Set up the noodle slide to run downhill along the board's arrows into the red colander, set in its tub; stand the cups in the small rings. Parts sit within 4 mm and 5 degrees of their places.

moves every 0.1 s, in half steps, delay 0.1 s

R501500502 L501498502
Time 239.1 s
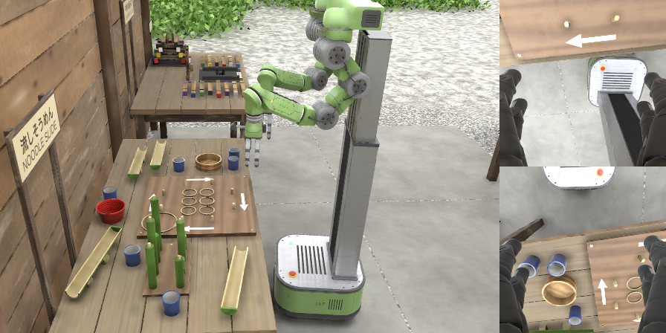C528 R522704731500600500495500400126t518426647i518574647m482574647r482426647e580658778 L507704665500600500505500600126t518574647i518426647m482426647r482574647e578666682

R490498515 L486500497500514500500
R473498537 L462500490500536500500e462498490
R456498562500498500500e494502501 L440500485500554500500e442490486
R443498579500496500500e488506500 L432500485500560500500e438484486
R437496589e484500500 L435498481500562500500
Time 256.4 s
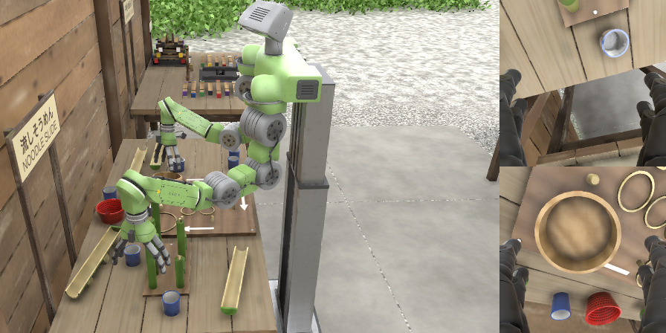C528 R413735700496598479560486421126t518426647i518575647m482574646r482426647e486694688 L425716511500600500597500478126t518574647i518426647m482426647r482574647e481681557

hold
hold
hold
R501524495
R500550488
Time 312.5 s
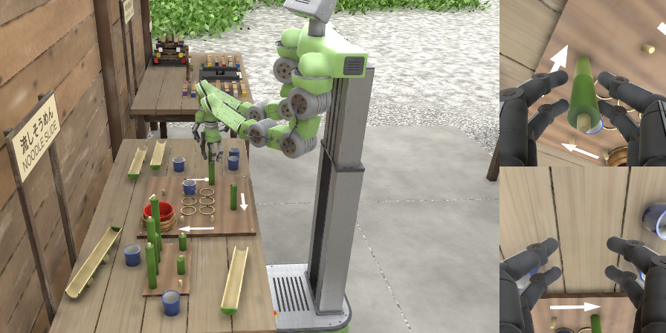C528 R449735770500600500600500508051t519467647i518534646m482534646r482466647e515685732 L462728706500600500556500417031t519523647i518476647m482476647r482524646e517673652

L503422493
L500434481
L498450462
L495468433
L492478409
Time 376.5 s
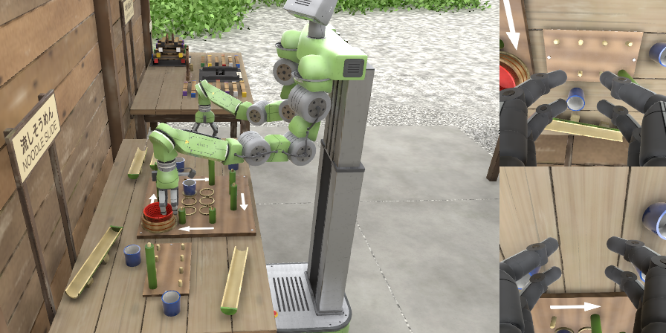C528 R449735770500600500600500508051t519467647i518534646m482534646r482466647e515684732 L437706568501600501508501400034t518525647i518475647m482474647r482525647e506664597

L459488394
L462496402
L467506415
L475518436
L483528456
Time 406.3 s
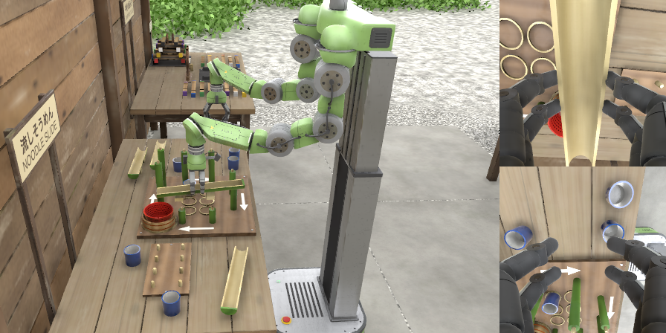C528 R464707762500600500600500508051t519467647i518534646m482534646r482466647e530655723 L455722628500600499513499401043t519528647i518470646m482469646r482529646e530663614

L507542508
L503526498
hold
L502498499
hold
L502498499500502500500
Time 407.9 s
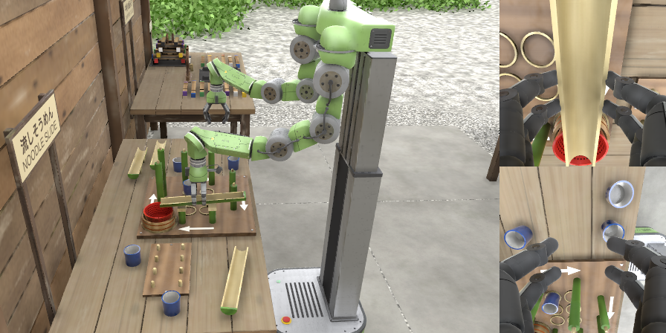C528 R464707761500600500600500508051t519467647i518534646m482534646r482466647e530655723 L456736630501600499507499400043t519528647i518470646m482469646r482529646e531668615

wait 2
Lt500492498i500512497m500512497r500488497
Lt500497499i500504499m500504499r500496499
Lt500501500i500499500m500499500r500501500
Lt500501500i500499500m500499500r500501500
Lt500502500i500498500m500498500r500502500
Lt500502500i500498500m500498500r500502500
Lt500506500i500495500m500495500r500505500
Lt500508500i500494500m500494500r500507500
hold
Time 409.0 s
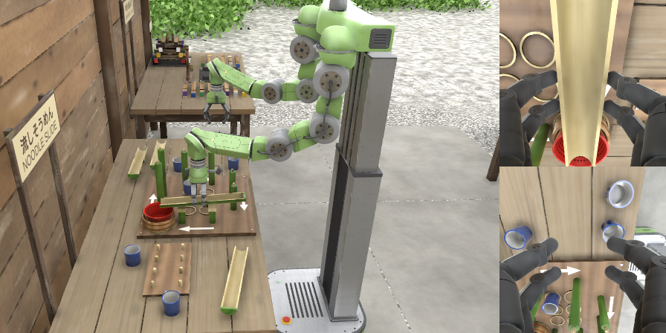C528 R464707761500600500600500508051t519467647i518534646m482534646r482466647e530655723 L456736630501600499507499400049t519532647i518467646m482466646r482532646e531668615

Lr500504500
hold
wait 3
L502500496
L502502496
hold
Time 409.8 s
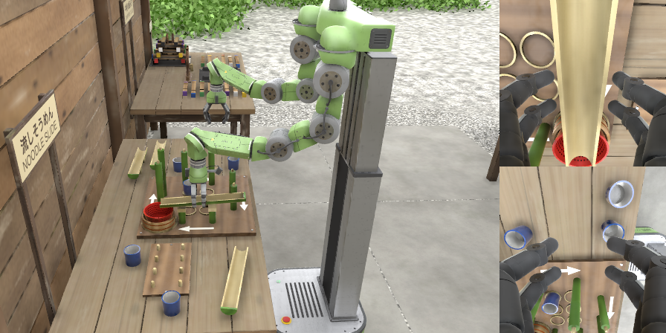C528 R464707761500600500600500508051t519467647i518534646m482534646r482466647e530655723 L456736630501600499507499400061t519539647i518461646m482461646r482539646e531668615

hold
hold
L503472498t500505500i500494500m500494500r500506500
L504448495t500508500i500492500m500492500r500508500
L507440484501494502500
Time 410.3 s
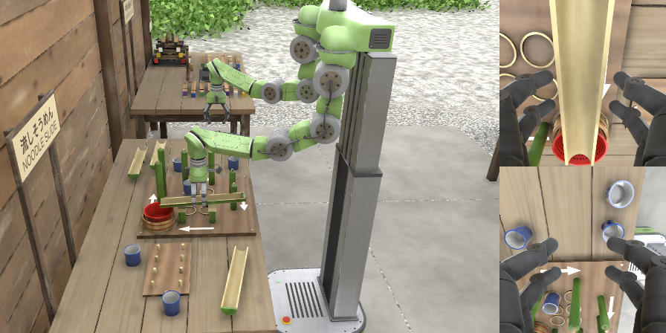C528 R464707761500600500600500508051t519467647i518534646m482534646r482466647e530655723 L456733630501600499507499400067t519542647i518459646m482458646r482541647e531668615

L518450468500484500500i500496500
L529458443500472500500
L538468419500462500500
L546480402500454500500
L550486393499450498500
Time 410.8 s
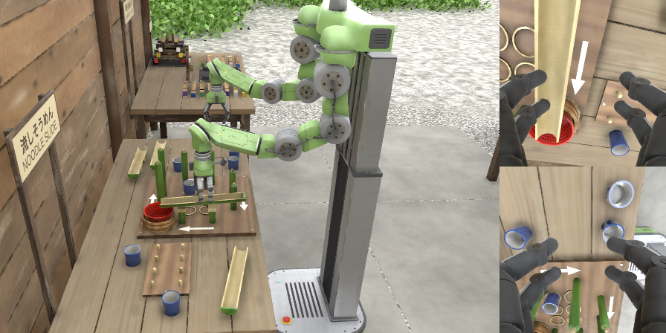C528 R464707761500600500600500508051t519467647i518534646m482534646r482466647e530655723 L462722617500600500529500404077t519547647i518454646m482454646r482546646e537666611

L553492391499448498500
L552496389500446500500
L551502390500446500500
L552502392499446498500
L552504392497448499500
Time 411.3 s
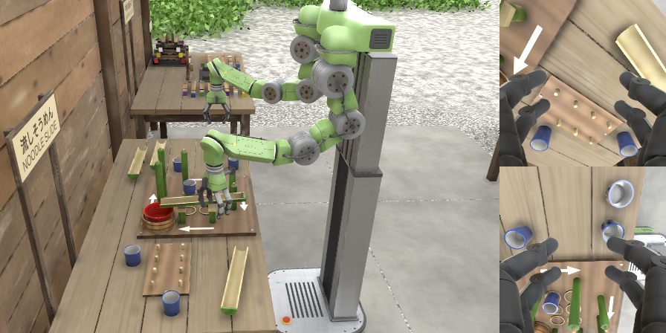C528 R464706761500600500600500508051t519467647i518534646m482534646r482466647e530655723 L475721589500600501569501428077t519547647i518454646m482454646r482546646e549666604

L552506389497448499500
L553512391497448499500
L550514393500448500500
L548522398500450500500
L543528409497456499500
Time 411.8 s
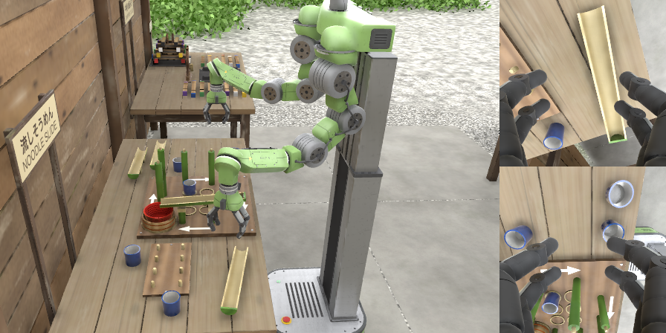C528 R464706761500600500600500508051t519467647i518534646m482534646r482466647e530655723 L486723564500600501592500462077t519547647i518454646m482454646r482546646e554666600

L535536427497466499500
L525540448497474499500
L513544471498486501500
L505542490
L503528498
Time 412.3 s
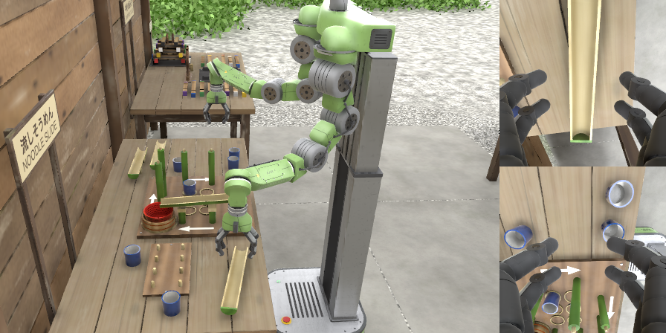C528 R464706761500600500600500508051t519467647i518534646m482534646r482466647e530655723 L494732547500600501599500490077t519547647i518454646m482454646r482546646e554668596

hold
hold
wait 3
L501500502
L499500503
hold
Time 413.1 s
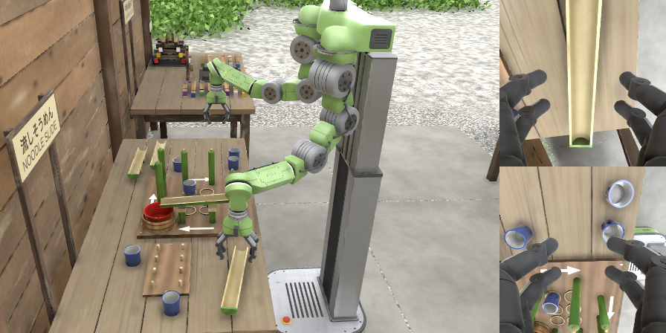C528 R464706761500600500600500508051t519467647i518534646m482534646r482466647e530655723 L494736547500600500599500489077t519547647i518454646m482454646r482546646e554669596

hold
hold
L502530499500498500500t500494500i500505500m500505500r500495500
L503562498
L504576500i500505500m500505500r500495500
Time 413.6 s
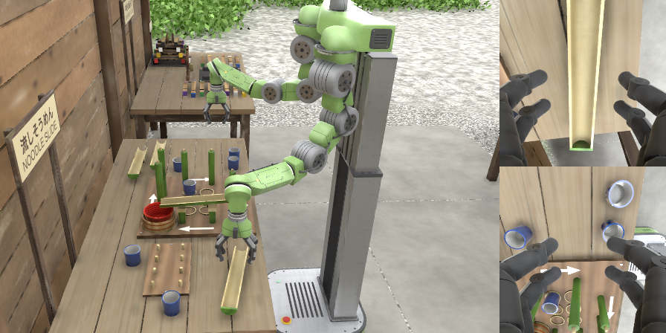C528 R464706761500600500600500508051t519467647i518534646m482534646r482466647e530655723 L494740547500600500600500490072t519544647i518456646m482456646r482544646e554670596

L502568499t500495500i500505500m500505500r500495500
L503556501t500495500i500505500m500505500r500495500
L503542501t500495500i500505500m500505500r500495500
L503522501t500495500i500505500m500505500r500495500
Lt500495500i500505500m500505500r500495500
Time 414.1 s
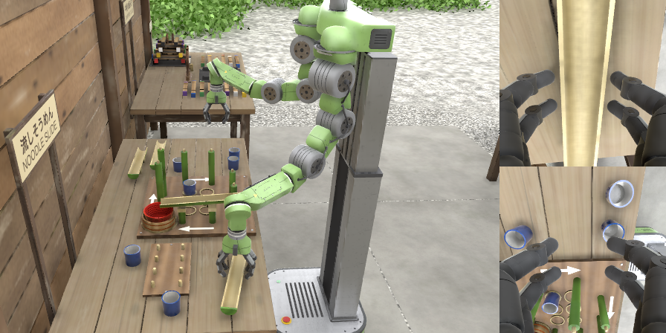C528 R464706761500600500600500508051t519467647i518534646m482534646r482466647e530655723 L494755547500600500600500490057t519536647i518463646m482463646r482537646e552674595

Lt500495500i500505500m500505500r500495500
Lt500495500i500505500m500505500r500495500
Lt500495500i500505500m500505500r500495500
Lt499500500i500500501m500505500r500495500
Li500499500m500499500r500495500
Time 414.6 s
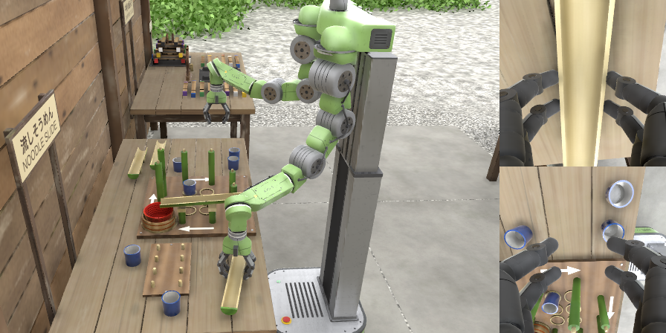C528 R464706761500600500600500508051t519467647i518534646m482534646r482466647e530655723 L494755547500600500600500490046t519530647i518468647m482468647r482531647e552674595

Lt500496499i500505499m500504499r500496499
Lt500491498i500512498m500511498r500490498
Lt500488497i500517496m500517496r500485496
Lr500485496
hold
L500494500r500485496
L501472502500502500500
L500446507500506500500
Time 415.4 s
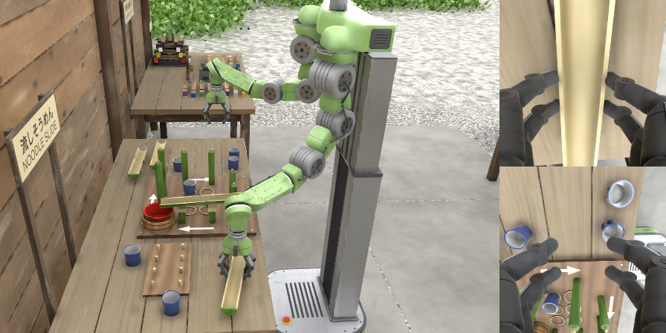C528 R464706761500600500600500508051t519467647i518534646m482534646r482466647e530655723 L494755547500600500600500490044t518529646i518469647m482470646r482529646e552674595

L495434526500518500500
L488432547500532500500
L486438569500546500500
L481444584500558500500
L479454592502564499500
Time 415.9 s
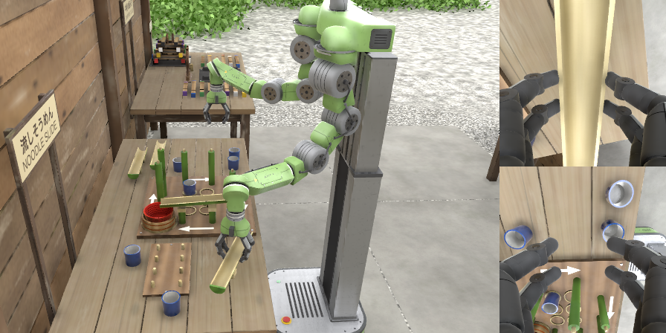C528 R464706761500600500600500508051t519467647i518534646m482534646r482466647e530655723 L492740556500600499595500470044t518529646i518469647m482470646r482529646e556671599

L479460592502564499500
L482464590502564499500
L483466592502564499500
L486466593502564499500
L491466594502564499500
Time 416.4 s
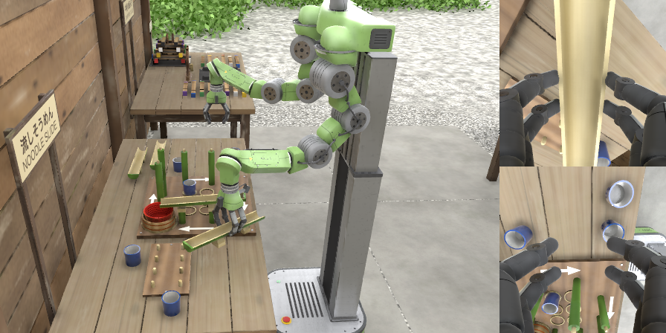C528 R464706761500600500600500508051t519467647i518534646m482534646r482466647e530655723 L487730577500600499569499427044t518529646i518469647m482470646r482529646e559669605

L494466595503564501500
L497466595503564501500
L500468596502564499500
L501466595502566499500
L503468594502566499500
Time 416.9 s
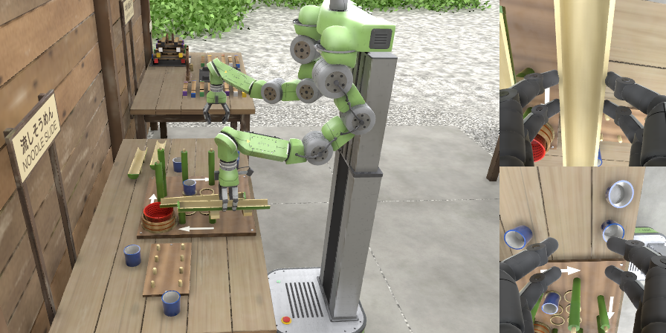C528 R464706761500600500600500508051t519467647i518534646m482534646r482466647e530655723 L485722601500600499519499402044t518529646i518469647m482470646r482529646e561667607

L503468594503564501500
L506472595502564499500
L506472595502564499500
L506474595502564499500
L506474595503562501500
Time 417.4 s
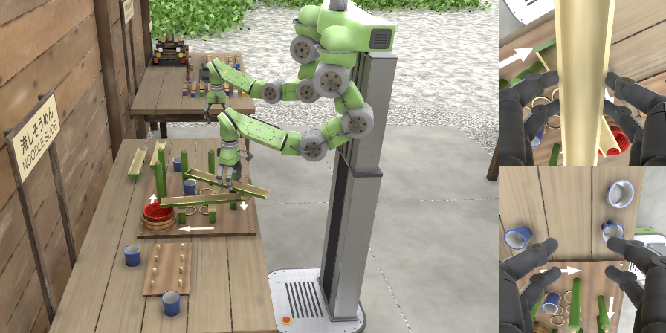C528 R464706761500600500600500508051t519467647i518534646m482534646r482466647e530655723 L485714628500600499458499409044t518529646i518469647m482470646r482529646e559664610

L506476592503564501500
L506478592502564499500
L506480592500564500500
L507484594503562501500
L507492589503560501500
